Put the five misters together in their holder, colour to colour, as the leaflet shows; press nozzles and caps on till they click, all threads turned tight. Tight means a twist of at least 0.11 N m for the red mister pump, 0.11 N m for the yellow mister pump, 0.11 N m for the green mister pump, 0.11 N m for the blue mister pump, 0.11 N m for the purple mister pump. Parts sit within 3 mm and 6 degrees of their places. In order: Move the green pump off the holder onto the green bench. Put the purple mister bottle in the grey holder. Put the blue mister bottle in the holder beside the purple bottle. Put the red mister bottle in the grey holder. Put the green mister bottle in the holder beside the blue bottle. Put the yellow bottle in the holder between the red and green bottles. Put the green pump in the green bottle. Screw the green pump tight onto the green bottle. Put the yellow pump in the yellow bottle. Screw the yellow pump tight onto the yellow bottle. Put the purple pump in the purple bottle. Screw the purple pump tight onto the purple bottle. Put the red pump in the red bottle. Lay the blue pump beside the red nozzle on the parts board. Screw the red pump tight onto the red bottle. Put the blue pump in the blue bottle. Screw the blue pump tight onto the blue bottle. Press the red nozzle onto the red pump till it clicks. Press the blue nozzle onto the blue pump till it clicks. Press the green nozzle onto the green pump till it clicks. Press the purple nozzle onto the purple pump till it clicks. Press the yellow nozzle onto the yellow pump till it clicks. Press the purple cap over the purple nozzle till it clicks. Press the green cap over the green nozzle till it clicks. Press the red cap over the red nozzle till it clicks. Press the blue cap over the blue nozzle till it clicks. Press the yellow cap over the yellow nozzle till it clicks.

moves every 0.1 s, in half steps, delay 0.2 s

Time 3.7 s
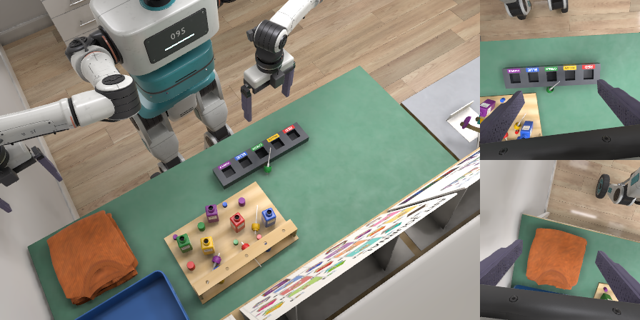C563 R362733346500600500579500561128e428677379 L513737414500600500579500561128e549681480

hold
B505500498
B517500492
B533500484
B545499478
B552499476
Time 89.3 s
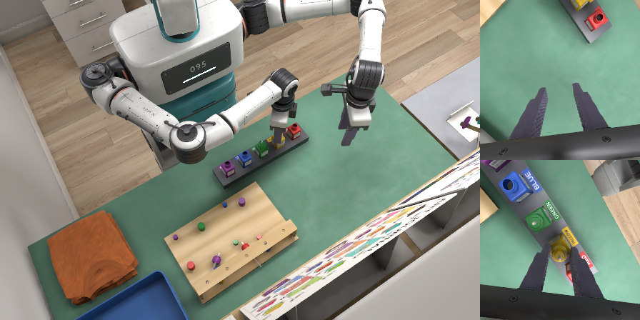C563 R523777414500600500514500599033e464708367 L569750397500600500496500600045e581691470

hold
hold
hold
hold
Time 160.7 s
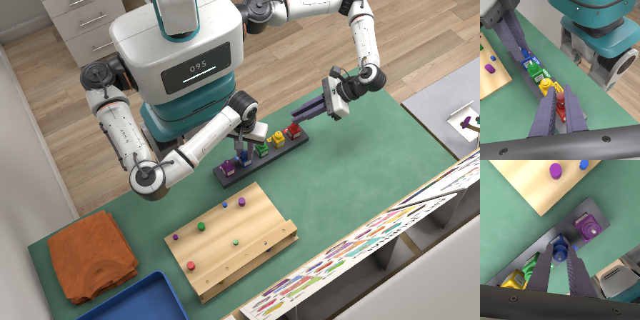C563 R496778396500600500404500528023e440720347 L535764422426567497496500600014e579715499

hold
hold
hold
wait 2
L500502500
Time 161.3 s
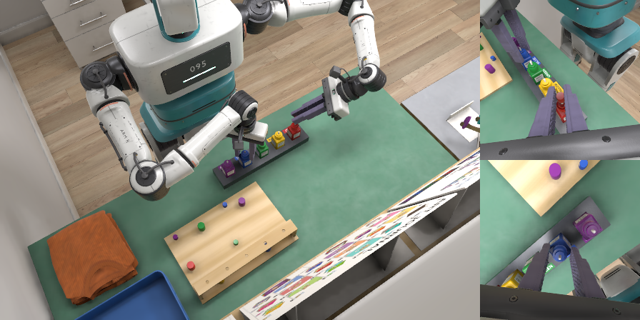C563 R496778396500600500404500529035e440720347 L535764422426567497496500600014e579715499

R500488500 L498510500
R498474500 L498518500
R496452493500502500500e499466496 L500516500
R491440477500504500493e488440489 L500512500
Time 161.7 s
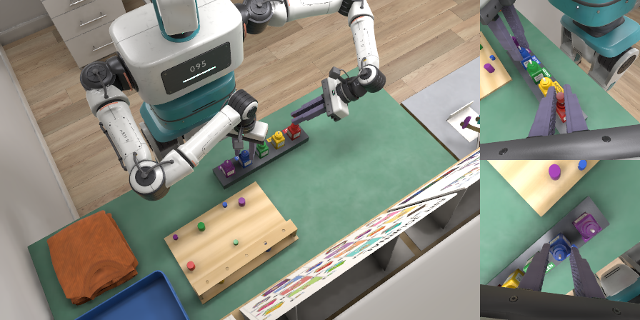C563 R496775396500600500404500529035e440718347 L535766422426567497496500600014e579715499

R475460441500508500500e449452472 L500510500
R457494404500510500500e413490461 L500512500
R450520390500512500500 L500518500
R451538392500512502500 L500522500
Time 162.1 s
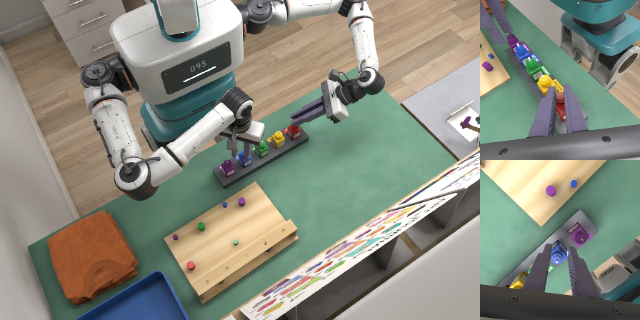C563 R491767384501600500406501534028e429710341 L535768422425566496496501600014e579716499

R459558404500512502500
R467570422500510502500
R481558457500506502500 L500496500
R495538485 L500484502
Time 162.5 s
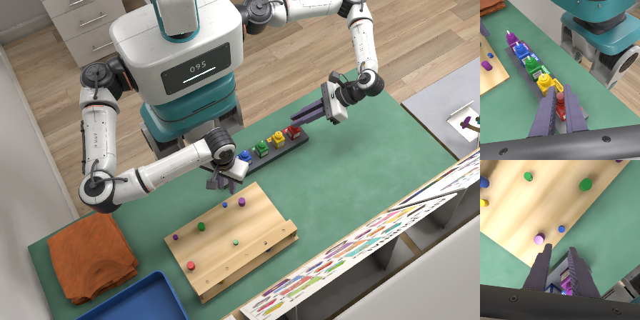C563 R481779363500600501410500543028e410717337 L535769422425566497496501600014e579717499

R500518498498502500500 L500482502
hold
hold
hold
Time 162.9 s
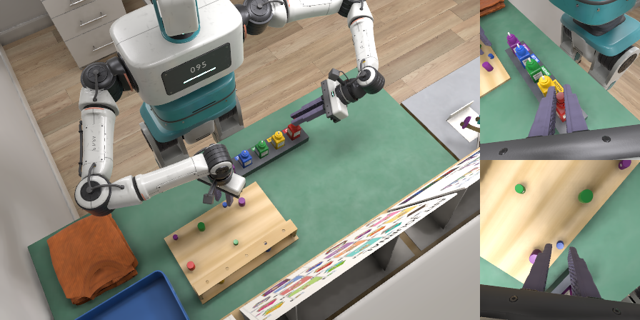C563 R480784361500600500410500544028e409719338 L535767422426567497496500600014e579716499

R500508500 L500508500
R500520500 L500516500
R500534498 L500514500
R500542498498498501500
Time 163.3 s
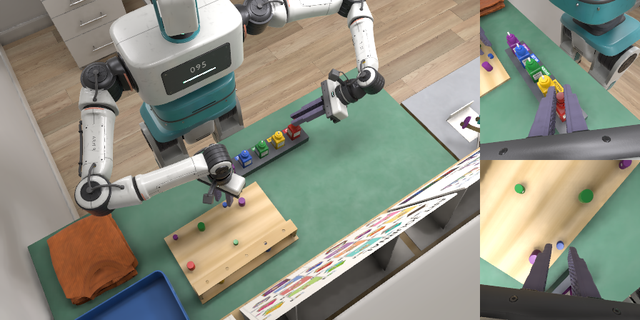C563 R480785361500600500410500544028e409719338 L535768422426567497496500600014e579716499

R498536500
R500524502500500500471 L500500500500500500512
R500512500
hold
